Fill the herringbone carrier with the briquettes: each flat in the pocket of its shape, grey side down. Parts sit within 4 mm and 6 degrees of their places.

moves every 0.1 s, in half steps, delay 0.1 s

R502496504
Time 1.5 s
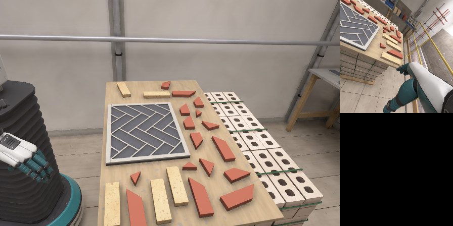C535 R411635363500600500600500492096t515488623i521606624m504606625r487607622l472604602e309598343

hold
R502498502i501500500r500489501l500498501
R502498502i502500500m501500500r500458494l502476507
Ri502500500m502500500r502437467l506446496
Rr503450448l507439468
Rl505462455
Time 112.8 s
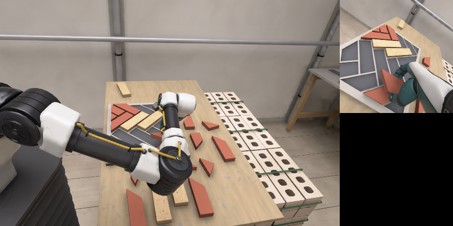C535 R509656438491598481469515594043t515517624i523576625m506576625r490543556l478541551e510607346

R457498487498462500500
R457500487496462500500
R459500483496462498500
R459502483498462500500
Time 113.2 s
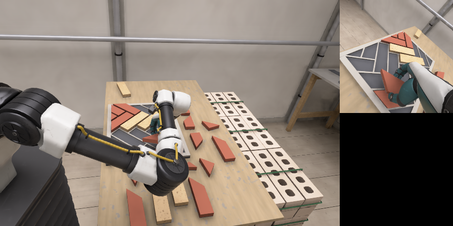C535 R501657435498598478445517581043t515517624i523576625m506576625r490543556l478541551e508611348

R457502481498460500500
R457502481498462498500
R459502479498464498500
R467504481498472500500
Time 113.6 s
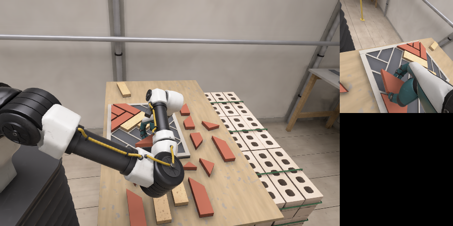C535 R493658430506597478424518563043t515517624i523576625m506576625r490543556l478541551e505615349

R475502486498478500500
R483500493500486500500
R492498499500494500500
hold
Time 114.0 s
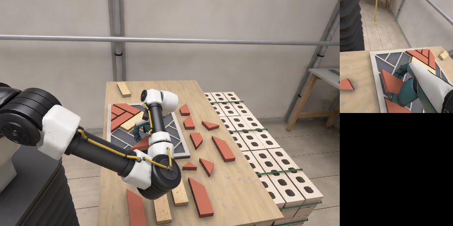C535 R490658428508597479418519554043t515517624i523576625m506576625r490543556l478541551e504617349

R498498502
hold
R498502502
R500512504498500500500
R500520504
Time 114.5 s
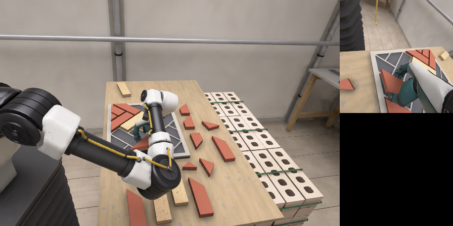C535 R490659428508597478418519554043t515517624i523576625m506576625r490543556l478541551e503619350

R500524504498502498500
R500522504
R498520502
R498514502
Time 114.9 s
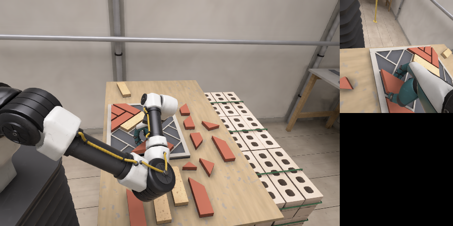C535 R490665428508597477418520554043t515517624i523576625m506576625r490543556l478541551e500623351

R498510502
R498504502
R498500502
hold
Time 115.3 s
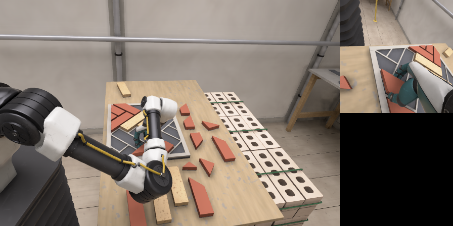C535 R490667428508597477418520554043t515517624i523576625m506576625r490543556l478541551e499624351

hold
hold
R498498502
R500500504
R502500506
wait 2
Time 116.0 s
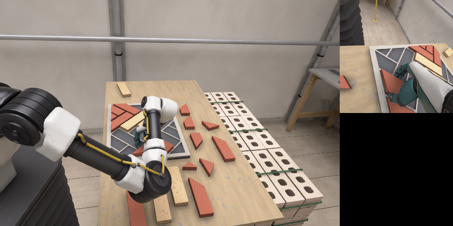C535 R491667429508597477418520554043t515517624i523576625m506576625r490543556l478541551e498625351

R498498502500500500500t503527494i499487498m499487497
R498496502t501509498i500495499m500496499
R498484502t500499500i500501500m500501500
R502472504t500497500i500503500m500503500
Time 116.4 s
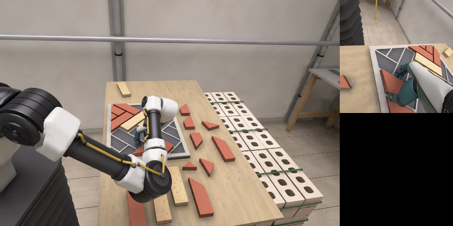C535 R491667429508597477418520554045t515516624i524576625m506576625r490543556l478541551e498625351

R515460513500506500500t500495500i500505500m500505500
R535458521502514500500t500485500i500516500m500515500r500498503l500499502
R558466530504524502500t500488500i500512500m500512500r500499503l500498505
R576476536506530502500t500493500i500507500m500507500r500498506l500499504
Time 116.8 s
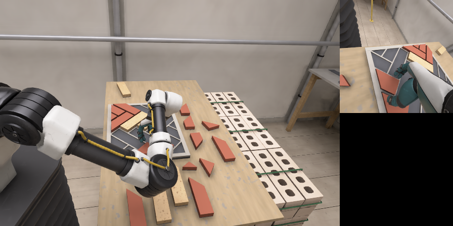C535 R498659432506597478424518562071t515504625i524590626m506590625r490542558l478540554e503618353

R585486537506534500500r500499504
R588492535506536498500i500499500l501500502
R588496529508536499500r500500502
R589498523508536499500r500500502
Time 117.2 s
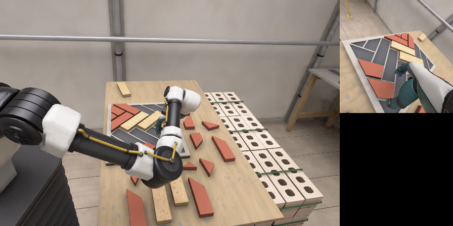C535 R517657440499598482442514580073t515502624i524590626m506591625r490541563l478540557e505614356

R587498517506538498500r500500502l500500502
R585498512506536498500r500500502
R584498508508536497500r500500502
R584498502508536497500
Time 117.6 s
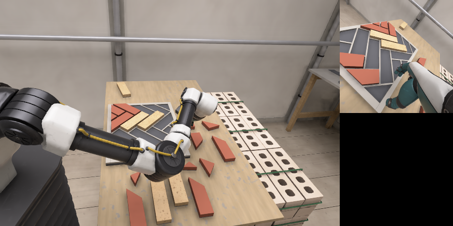C535 R535657443495599487465510593073t515502624i524590625m506591625r490541565l478540559e507611359

R585498496506536496500l501499501
R583498492506538496500
R579498488506536494500
R580498482504538494500
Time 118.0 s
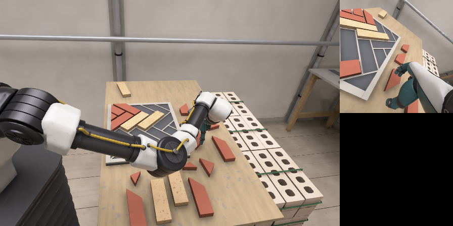C535 R553657442495600493492506599073t515502624i524590625m506591625r490541566l479539560e508608360

R580500476504538494500
R578502472504536494500
R571508469505534492500
R563512469504530494500
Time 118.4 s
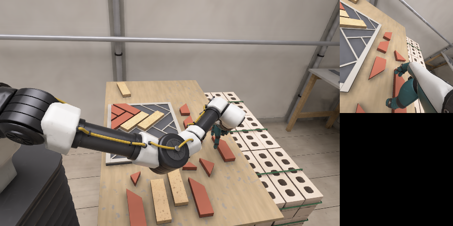C535 R571658436497600498518503598073t515502624i524590625m506591625r490541566l479539560e509606360

R548512472502524494500
R530508480502518496500
R513504489
hold
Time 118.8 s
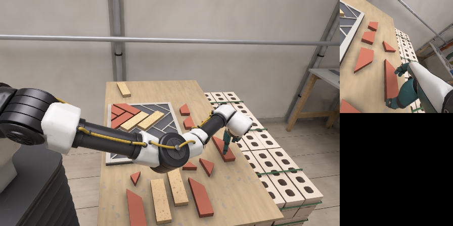C535 R579661432499600500531500595073t515502624i524590625m506591625r490541566l479539560e509606361

hold
hold
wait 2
R492496497
R490494497
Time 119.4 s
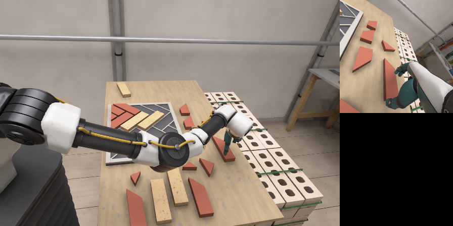C535 R579661432499600500531500595073t515502624i524590625m506591625r490541566l479539560e509606361

hold
hold
R494496498
hold
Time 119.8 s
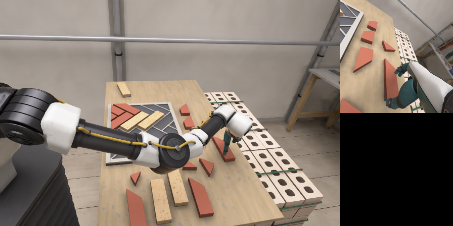C535 R579661432499600500531500595073t515502624i524590625m506591625r490541566l479539560e509606360

B501500500
B507502500
B516505500
B525507500
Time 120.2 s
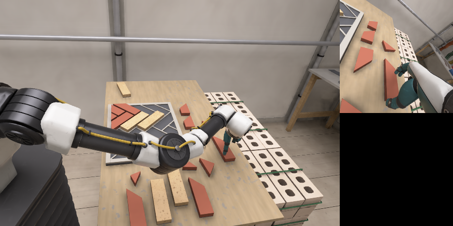C535 R579661433499600500531500595073t515502624i524590625m506591625r490541566l479539560e509606363

B534510501
B541512501
B545513501
B547513501
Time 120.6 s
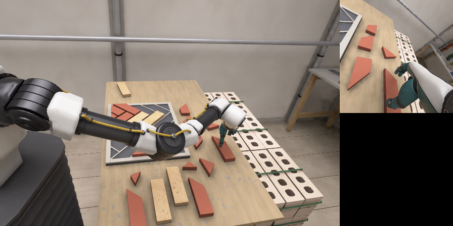C535 R576661449499600500531500595073t515502624i524590625m506591625r490541566l479539560e506606381

B547513502
B546514503
B541512501
B534509500
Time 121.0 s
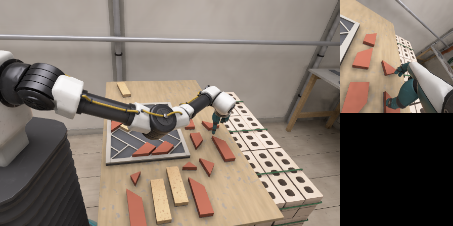C535 R572661470499600500531500595073t515503624i524590625m506591625r490541566l479539560e502606402

B526507500
B516505500
B506503500
hold
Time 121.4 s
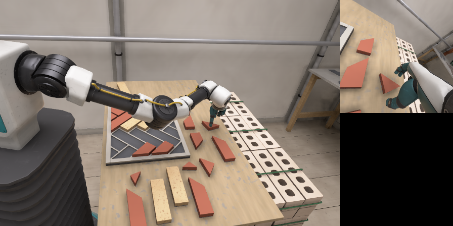C535 R571661481499600499530501595073t515503624i524590625m506591625r490541566l479539560e502605407

hold
hold
hold
hold
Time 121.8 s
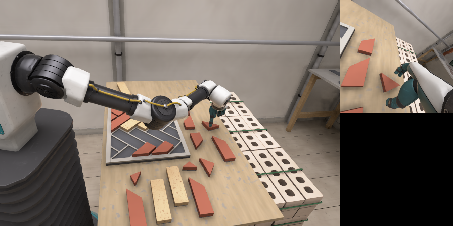C535 R571661480499600500531500595073t515503624i524590625m506591625r490541566l479539560e501606408

hold
hold
hold
hold
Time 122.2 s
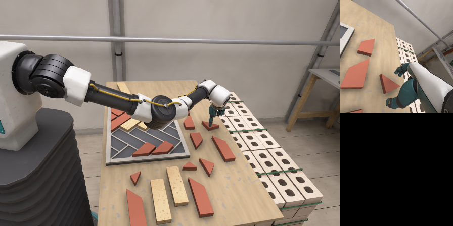C535 R570661480499600500530500595073t515503624i524590625m506591625r490541566l479539560e501606408

hold
R494512502t500504500i500495500m500495500
R494528504500500498500
R492536503t500504500i500495500m500495500
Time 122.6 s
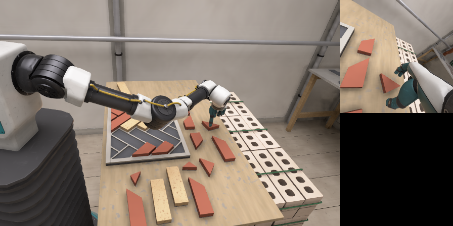C535 R570663481499600500531500595068t515504625i524587625m506588625r490541566l479539560e500607410

R494534502t500504500i500495500m500495500
R494526500t500504500i500495500m500495500
R496516500t500504500i500495500m500495500
Rt500504500i500495500m500495500
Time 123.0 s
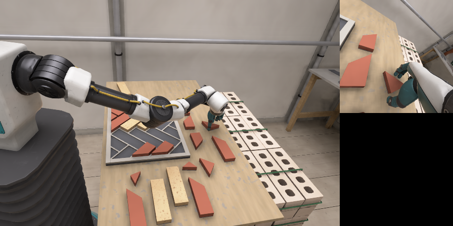C535 R570670481500600500530500595057t515509624i524581625m506582625r490541566l479539560e498609414

R494498498t500504500i500495500m500495500
Rt500504500i500495500m500495500
Rt500504500i500495500m500495500
Rt500504500i500501500m500494500
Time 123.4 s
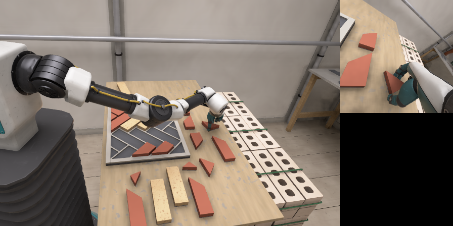C535 R570671481500600500530500595047t515514624i524575626m506576626r490541566l479539560e498609415

Rt500501500i500499500m500499500
Rt500505499i500497499m500498499r500500499l500500499
Rt501509499i499495499m500496498r500500497l500500497
Rl501500497
Ri500495500m500495499r500500497
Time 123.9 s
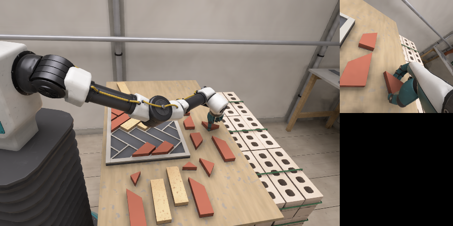C535 R570671481500600500530500595044t515515624i523574625m506574625r490541563l479539557e498609415

Rr500500497l501501497
R496492496
Rt500509499r500500497l500500498
Ri499496499r500500497l500500498
hold
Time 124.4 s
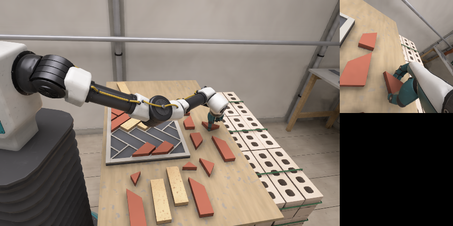C535 R571671481500600500530500595044t515515624i524573626m507574625r490540560l479539554e498609415

hold
R494480498r499501499l500501499
R492464497500498500500
R488448495500494500500
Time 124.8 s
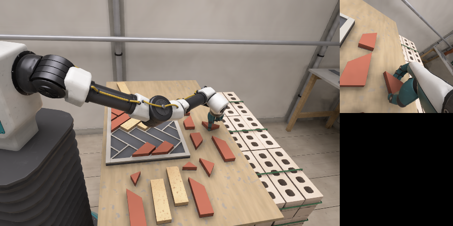C535 R571670481500600500530500595044t515515624i524574625m507574625r490541558l479540553e499609414

R480440495502490500500r500501499l500501499
R469446492504480498500
R457460491504470498500
R451474490506462500500
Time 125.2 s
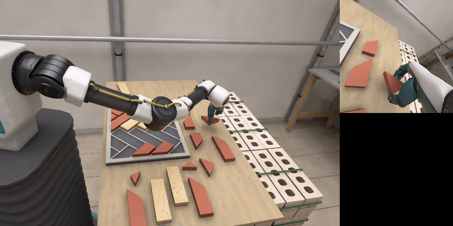C535 R566659480501600501519499598044t515515624i524574625m507574625r490542557l478541551e503603401

R448482492506462500500
R448488492506462500500
R449490490506462500500
R451492490506460502500
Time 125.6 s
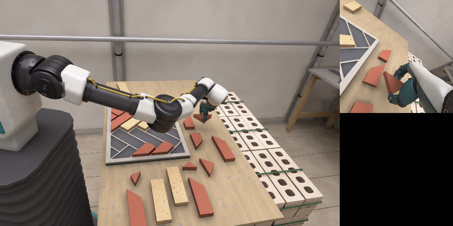C535 R556657479500600505492495600044t515515624i524574625m507574625r490542557l478541551e506596395

R451494490504460502500
R448496492506462502500
R449496490506462502500
R451494490504462502500
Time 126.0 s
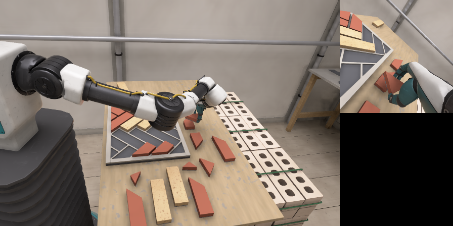C535 R546657478497600509464491593044t515515624i524574625m507574625r490542557l478541551e507593394

R451494490504462502500
R450496492504462504500
R450496492504462504500
R448496492504462504500
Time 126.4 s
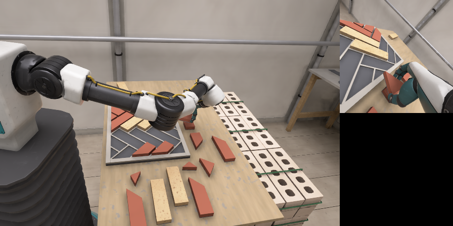C535 R537656476492599510440487579044t515515624i524573625m507574625r490542557l478541551e506596395

R450496492504462504500
R450496492504462504500
R450498492504462504500
R452498492502464504500
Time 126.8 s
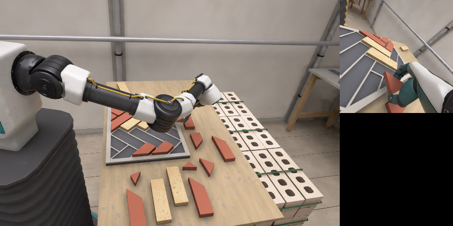C535 R527656475487599510421483559044t515515624i524573625m507574625r490542557l478541551e505600398

R456498493502468504500
R466496495502474504500
R476496496500482502500
R486496497500490502500
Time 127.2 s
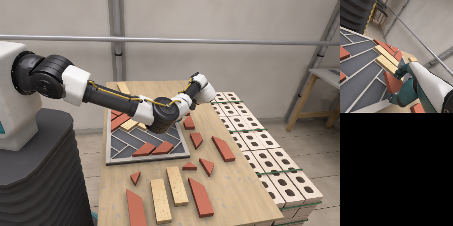C535 R519657474482598508411480540044t515515624i524573625m507574625r490542557l478541551e503604401

hold
hold
hold
hold
R496496500
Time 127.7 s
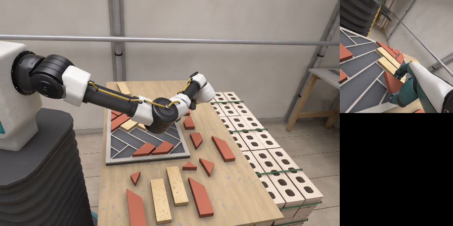C535 R518657474481598507410480538044t515515624i524573625m507574625r490542557l478541551e503604401

R498498500
R498498500
hold
hold
B498500495
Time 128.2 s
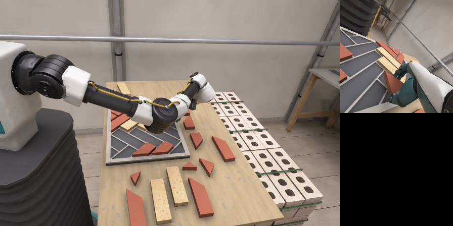C535 R518657474481598507410480538044t515515624i524573625m507574625r490542557l478541551e503605402

B492499481
B484498463
B477497449
B475497445
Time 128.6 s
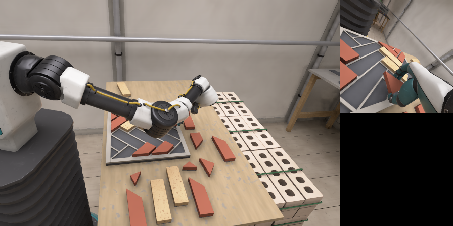C535 R523657460482598508413480545044t515515624i524573625m507574625r490542557l478541551e503604384

B477497450
B484498464
B491499481
hold
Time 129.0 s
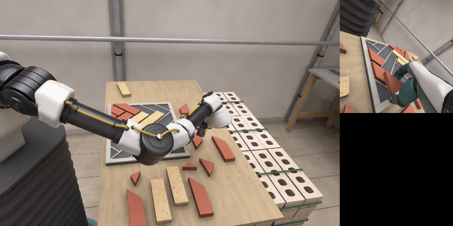C535 R528655430484598512419480555044t515515624i524573625m507574625r490542557l478541551e500606366

hold
R506502504498500500500
hold
hold
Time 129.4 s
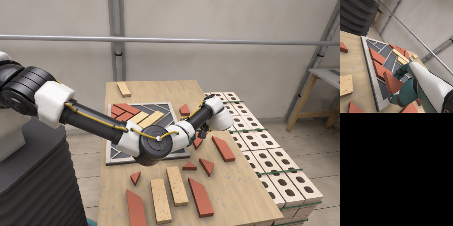C535 R529657432483598511419480556044t515515624i524573625m507574625r490542557l478541551e500606366

hold
hold
hold
hold
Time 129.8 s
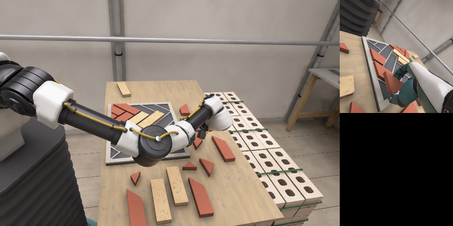C535 R529657432484598511419480556044t515515624i524573625m507574625r490542557l478541551e500606366

R504500502
R506508502
R508520505500500502500
R508530507
